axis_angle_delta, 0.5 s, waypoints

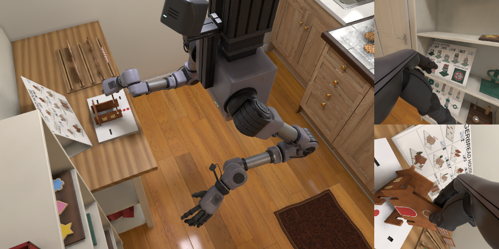R 427 -456 196, 2 -61 -79, 100 4 -1, 2, tips 15 38 124, 21 55 125, 5 55 125, -12 43 56, -28 40 51. L 297 300 244, 63 -29 -72, -63 -74 -25, 96, tips 15 12 123, 26 -105 124, 5 -106 125, -16 -106 122, -40 -102 103. Base. Camera 475 716 1425, -22 -54 -81, -92 39 -1

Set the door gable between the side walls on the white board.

right position: -0.1 -0.1 -1.6; rotation: -0.57 -0.82 -0.01 0.9; gripper: 0.0; thumb: 0.2 1.7 -0.6; index: -0.1 -0.8 -0.3; middle: 0.0 -0.8 -0.4; ring: 0.0 0.0 0.0; little: 0.0 0.0 0.0
left position: 0.0 0.0 0.0
base: 0.0 0.0 0.0
